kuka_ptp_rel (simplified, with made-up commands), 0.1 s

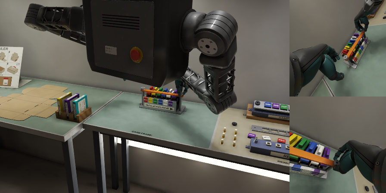R joints 32 -1 -61 86 -8 -81 61, 512 103 123, 7 0 -100, 100 2 7, 14, tips 14 28 124, 25 58 125, 2 57 124, -10 44 56. L joints 76 102 -107 133 42 -30 39, 384 367 194, 7 -1 -100, -96 26 -7, 50, tips 14 -14 124, 24 -79 125, 6 -79 125, -10 -40 66. Torso joints 441. Base. Camera -686 -541 650, 74 55 -38, 60 -80 0

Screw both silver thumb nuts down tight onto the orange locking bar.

R: PTP_REL {A1 0.91, A2 -0.25, A3 -1.31, A4 -0.61, A5 0.11, A6 -2.07, A7 3.63}
R: GRIP(0.0)
R: SET_index({index_x 0.1, index_y -1.6, index_z -0.8})
L: PTP_REL {A1 -0.06, A2 0.05, A3 -0.36, A4 0.17, A5 -0.63, A6 0.09, A7 0.49}
L: GRIP(50.3)
SET_torso({t1 0.9})
